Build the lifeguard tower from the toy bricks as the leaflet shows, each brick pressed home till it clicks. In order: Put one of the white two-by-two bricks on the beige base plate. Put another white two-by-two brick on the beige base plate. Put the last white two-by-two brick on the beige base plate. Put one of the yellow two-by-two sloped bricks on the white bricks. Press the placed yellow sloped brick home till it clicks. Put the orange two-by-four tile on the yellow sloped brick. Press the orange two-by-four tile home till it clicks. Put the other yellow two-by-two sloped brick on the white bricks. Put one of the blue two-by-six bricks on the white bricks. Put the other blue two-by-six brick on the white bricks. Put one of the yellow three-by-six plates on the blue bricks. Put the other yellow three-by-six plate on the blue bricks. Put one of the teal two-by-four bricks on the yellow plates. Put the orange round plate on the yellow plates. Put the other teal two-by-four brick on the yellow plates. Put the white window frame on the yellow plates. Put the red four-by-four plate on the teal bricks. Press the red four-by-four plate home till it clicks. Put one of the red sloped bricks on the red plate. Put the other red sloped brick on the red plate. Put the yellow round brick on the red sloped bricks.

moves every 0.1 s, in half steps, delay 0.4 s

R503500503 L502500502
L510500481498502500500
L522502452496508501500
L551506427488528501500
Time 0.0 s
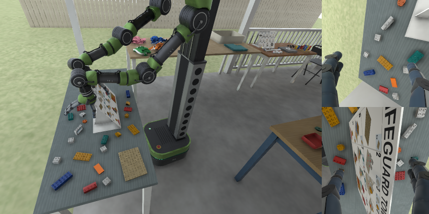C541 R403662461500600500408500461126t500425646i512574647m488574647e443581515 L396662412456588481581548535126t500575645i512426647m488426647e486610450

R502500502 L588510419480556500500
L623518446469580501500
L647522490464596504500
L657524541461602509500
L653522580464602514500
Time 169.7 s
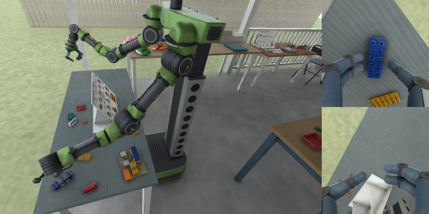C541 R332651558500600500554500584030t500476630i512523631m488523630e418629550 L385713342500600500417500556047t500533645i512468646m488469647e468641381

Lt500495500i500504500m500505500
Lt500495500i500504500m500505500
Lt500499500i500504500m500501500
L502496502t500501500i500504501
L502478510t500493497i500504499m500506498
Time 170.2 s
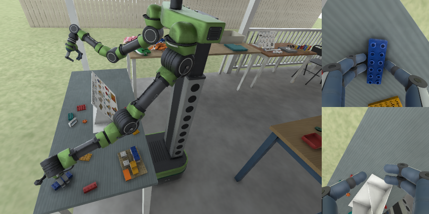C541 R332651558500600500554500584030t500476630i512523631m488523630e418629550 L385717342500600500417500556033t500525645i512474646m488476647e468640381

L505452523t500479492i500512496m500516495
L508428554t500469485i500521491m500524491
L513412587500498500500t500468484i500524490m500527489
L518408617500496500500i500525490
L521410633500494500500t500470485
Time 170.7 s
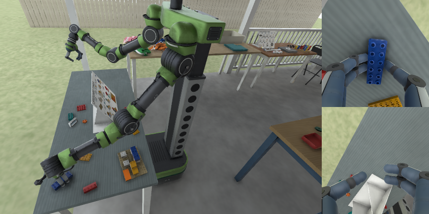C541 R332651558500600500554500584030t500476630i512523631m488523630e418629550 L385716342500600500417500556028t500523646i512478647m488478647e468640381

L524414642500494498500
L523416647502494498500
L523418647502492498500
L523418647502492500500
L523418647502492500500
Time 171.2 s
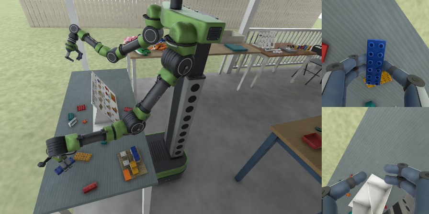C541 R332651558500600500555500584030t500476630i512523631m488523630e418629550 L387700358499600500416499555025t500520644i512478646m488478646e476652392

L523418647502492500500
L523418647
L522420645502494500500
L519428631
L517438611
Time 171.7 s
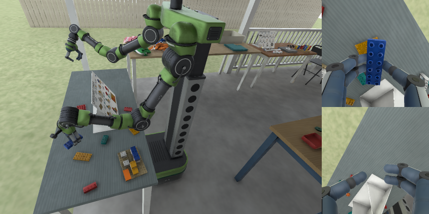C541 R332651558500600500554500584030t500476630i512523631m488523630e418628550 L391684386499600500414500551025t500520644i512478646m488478646e482659405

L513458575500498500500
hold
hold
hold
L502500500502500500500t500471486i500525489
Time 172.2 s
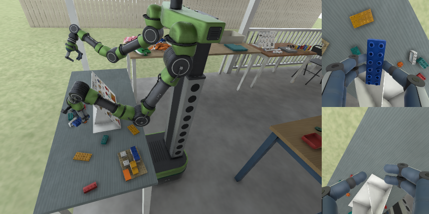C541 R332651559500600500554500584030t500476630i512523631m488523630e418628550 L395669413499600500412500548025t500520644i512478646m488478646e482660415

hold
hold
hold
B499500506
B496500515
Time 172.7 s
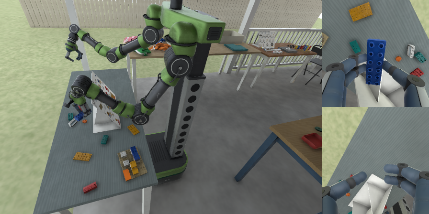C541 R332651558500600500554500584030t500476630i512523631m488523630e418629550 L395666418500600500412500547025t500520644i512478646m488478646e481660417

B493499527
B491498538
B489498548
B486498557
B484498565
B483497572
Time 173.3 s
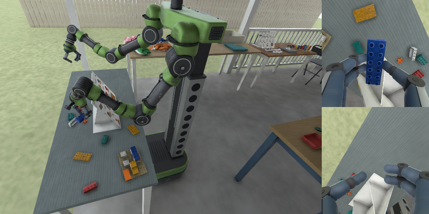C541 R330651551500600500551500586030t500476630i512523631m488523630e416629546 L399666413500600500410500544025t500520644i512478646m488478646e485660415

B482497577
B480496580
B480496582
B480496583
B481497582
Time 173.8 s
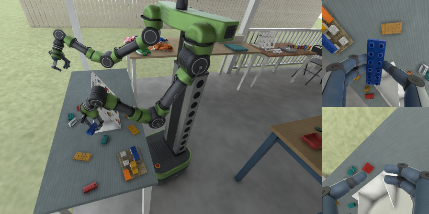C541 R326651511500600500532500595030t500476630i512523631m488523630e411629525 L423666391500600500403500524025t500520644i512478646m488478646e506660411

B481497579
B482497574
B484497568
Li500526488m500527488 B486498560
B488498551
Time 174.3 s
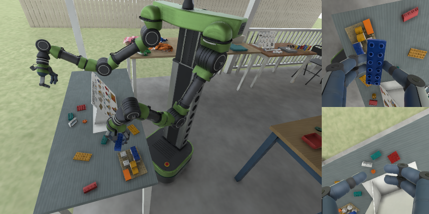C541 R334651457500600500503500600030t500476630i512523631m488523630e412628494 L462666370500600500400500494025t500520644i512478646m488478646e536660413

B490499541
B492499531
B495499520
B499499510
B505493509
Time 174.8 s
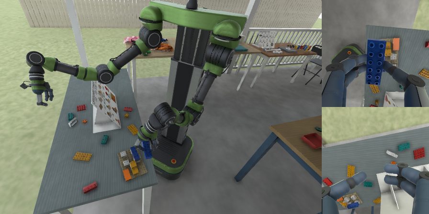C541 R352651416500600500479500598030t500476630i512523631m488523630e419628471 L497666361499600500404499471025t500520644i512478646m488478646e558660421

B512480519
B520466533
L494502501500500498500 B527457543
B530453548
B530454547
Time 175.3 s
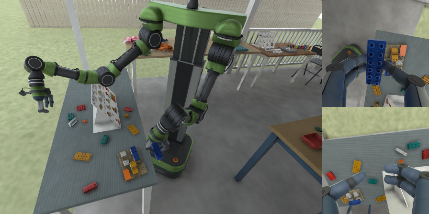C541 R359651405500600500473500596030t500476630i512523631m488523630e421628464 L507666360499600500407499464025t500520644i512478646m488478646e563660424

Lt500471487 B525461540
B518472529
B508486515
hold
hold
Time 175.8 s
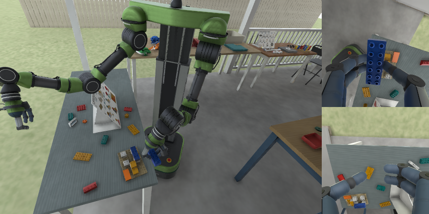C541 R350652373501600500459500591030t500476630i512523631m488523630e403628441 L502666351500600500413500451025t500520644i512478646m488478646e550660423

hold
hold
hold
hold
hold
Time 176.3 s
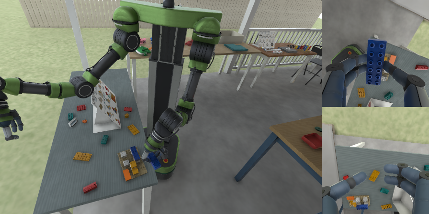C541 R349651362500600500454500589030t500476630i512523631m488523630e398629433 L503665348500600500416500446025t500521644i512478646m488479646e546660422

hold
hold
hold
L479518517
L456534532
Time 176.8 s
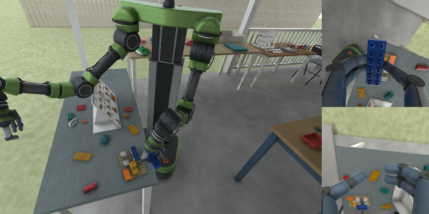C541 R348651362500600500454500589030t500476630i512523631m488523630e398628433 L502666348500600500416500446025t500521644i512478646m488479646e545660422

L426556553500502500500
L406570564500506500500
L395580573500510500500
L390584578500512500500
L390586578500512500500
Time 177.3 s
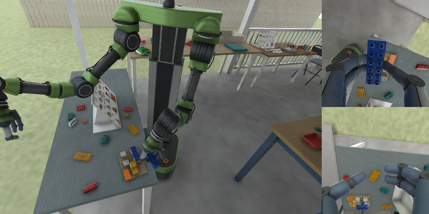C541 R349651362500600500454500589030t500476630i512523631m488523630e398629433 L500668350500600500416500447025t500521644i512478646m488479646e545661424

L388586578498512502500
L392588577498512502500
L397588572498510502500
L421584559500508502500
L446576541
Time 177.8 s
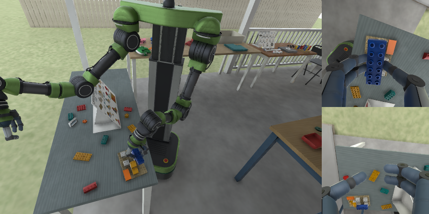C541 R348651362500600500454500589030t500476630i512523631m488523630e398629433 L480682363501600500413501451025t500521644i512478646m488479646e542664434

L472554523
hold
L497512505
hold
hold
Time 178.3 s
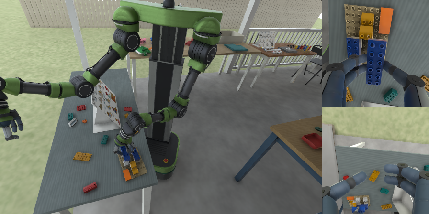C541 R348651362500600500454500589030t500476630i512523631m488523630e398628433 L462698376501600500410501457025t500521644i512479646m488479646e539665440

hold
L502508500499500496500
L502518500499500494500
L502524500
L502524500
L504524499
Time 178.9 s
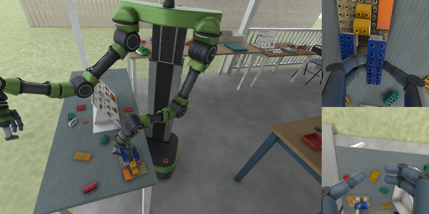C541 R348651362500600500454500589030t500476630i512523631m488523630e398628433 L460702377500600500410500457025t500521644i512479646m488479646e539665441

L506522501
L504520501
L504516501
L502512502
L502510502
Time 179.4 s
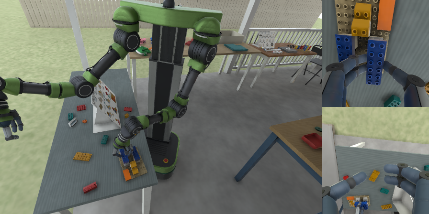C541 R348651362500600500454500589030t500476630i512523631m488523630e398628433 L460706377503600500410502457025t500521644i512479646m488479646e539665441

L502508502
L502508502
L502510500
L502512500
L502520500
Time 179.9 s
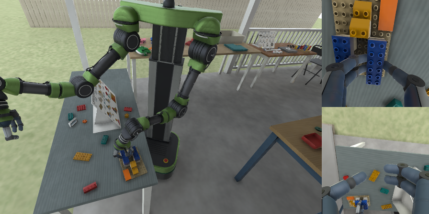C541 R348651362500600500454500589030t500476630i512523631m488523630e398628433 L461709377503600500410502457025t500521644i512479646m488479646e539665441

L502528500
L502532502
L502536502t500469484i500523491m500526490
hold
hold
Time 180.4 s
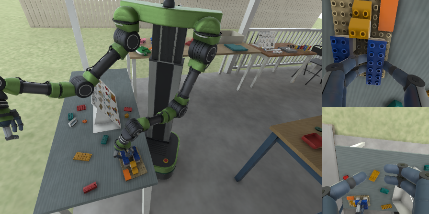C541 R349651362500600500454500589030t500476630i512523631m488523630e398628433 L461710376502600500410502457025t500521644i512478645m488479646e539665441

L505520503
L505512503
L505506503
L505502503
L505500503
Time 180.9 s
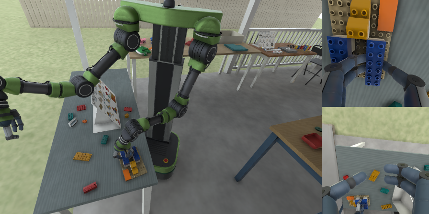C541 R349651363500600500454500589030t500476630i512523631m488523630e398628433 L461711376502600499410502457024t500519643i512477645m488477646e539665441

hold
hold
L502502502
hold
hold
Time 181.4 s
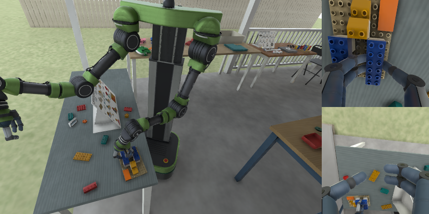C541 R348651362500600500454500589030t500476630i512523631m488523630e398629433 L461711376503600500410503457025t500519644i512477645m488478646e539665441

R521506483500482500500t500496500i500504500m500505500 L500500502t500484494i500513497m500514496
R541514464500460500500 L500498502t500501500i500501500m500501500
R557530450498428502500 L500492502t500501500i500499500m500499500
R559546444497404505500i500502500 L504484499t500502500i500498500m500498500
R551564435490388512500 L511454493i500498500m500498500
R543578427484382520500 L525426484498502500500
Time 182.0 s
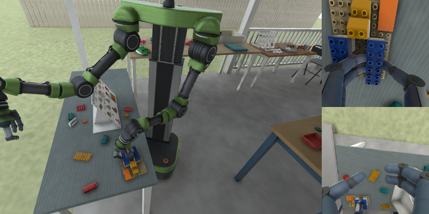C541 R349651361500600500451500587034t500474630i512525631m488525631e398628432 L461711376503600500410503457026t500520644i512477646m488477646e539665441

R535588429483380526500 L559416462500514500500t500501500
R533594437485380532500 L597422437500526500500t500503500m500499500
R533594454491378535500 L625436419500540502500t500504501
R536592467496378538500 L639446407500552502500t500504501
R537586481500376537500 L645452404500556502500i500499501m500499500
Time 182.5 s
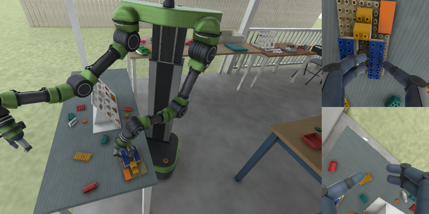C541 R358662349494600494408497539039t500472630i512527631m488528631e400621424 L463703375502600499409502458031t500523644i512474646m488474646e539665441

R539582491505376534500 L643456405500556502500
R541578499509376531500 L630460413500546502500
R544572504513376530500 L609468428500536502500
R548568512516378527500 L573478453
R550562522520378524500
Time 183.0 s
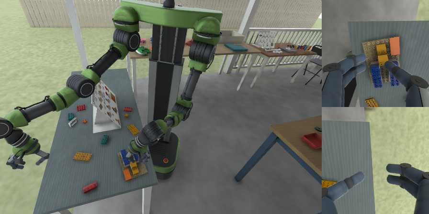C541 R364680340482596479411475461039t500472630i512528631m488528630e406616416 L486691359501600499401501485037t500527645i512473646m488473646e544664433

R553558535525378521500
R556554547530378516500 L506500499
R560550565538380512500
R563544578543382507500
R560538583541394501500
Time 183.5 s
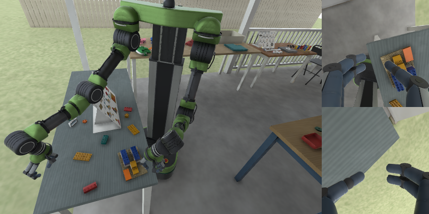C541 R372694341484595473475470408039t500472630i512528631m488528630e416624415 L503686347500600499400500505037t500527645i512473647m488473646e548661423

R549530579536410496500
R534520558524440497500
R518512535514466497500
hold
hold
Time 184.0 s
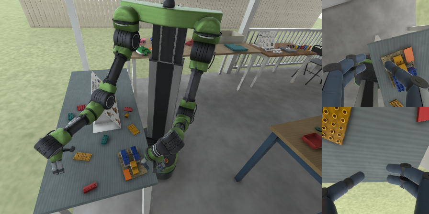C541 R384702354495599489550493414039t500472630i512528631m488528630e428641424 L503686347500600500400500505037t500527645i512473647m488473646e549661423

hold
hold
hold
R500492502e500490498 L500492502e500492498
R500478502e500476498 L500478502e500478498
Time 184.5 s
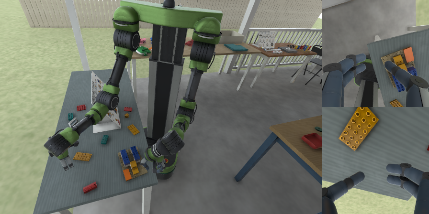C541 R387704360498600496567498425039t500472630i512528631m488528630e432647429 L503686347500600500400500505037t500527645i512473647m488473646e548661423

R500458502e500460498 L500460502e500460498
R500442502e500448498 L500444502e499448496
R500434502e500442498 L501436504e499442496
R500434502e500440498 L500434502e499440496
R500438502e500440498 L500438502e500440498
R500440502e500440498 L500440502e500440498
R502442502e500440498 L502442502e500440498
